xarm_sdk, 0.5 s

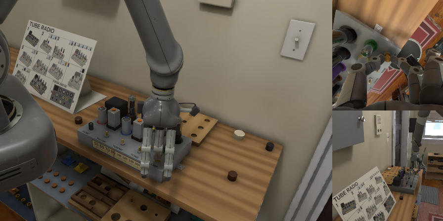R 461 11 90, -4 -4 -100, -66 -75 6, 12, tips 0 -19 175, 30 106 171, 0 16 177, -30 96 176. Base. Camera 53 -463 610, 57 63 -52, 77 -63 7
arm.set_servo_cartesian([461.3, 11.2, 89.5, 176.8, 0.2, -41.6])
arm.set_gripper_position(66)
arm.move_thumb(0.0, -18.7, 175.2)
arm.move_index(30.3, 105.9, 171.4)
arm.move_middle(0.0, 16.4, 177.1)
arm.move_ring(-30.3, 96.4, 175.7)
base.move(0.0, 0.0, 0.0)

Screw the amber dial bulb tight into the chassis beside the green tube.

arm.set_servo_cartesian([461.4, 10.1, 88.9, 176.7, 0.1, -12.5])
arm.set_gripper_position(89)
arm.move_thumb(0.0, -20.6, 175.2)
arm.move_index(30.3, 106.9, 170.4)
arm.move_middle(0.0, 18.4, 177.1)
arm.move_ring(-30.3, 98.5, 174.5)
